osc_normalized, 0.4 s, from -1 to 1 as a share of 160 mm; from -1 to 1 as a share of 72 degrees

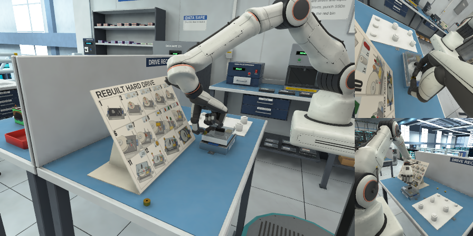R 483 311 54, -1 -3 -100, -51 -86 3, 1, tips 24 50 154, 27 82 157, 9 64 89, -14 61 80, -31 59 72. Base. Camera 218 1053 369, 45 -84 -31, -88 -48 4

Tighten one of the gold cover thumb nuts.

[0.010, 0.012, -0.002, 0.003, 0.004, -0.617, 1.00, 0.006, 0.001, 0.005, -0.001, 0.006, 0.003, 0.000, 0.000, 0.000, 0.000, 0.000, 0.000, 0.000, 0.000, 0.000, 0.000, 0.000, 0.000]
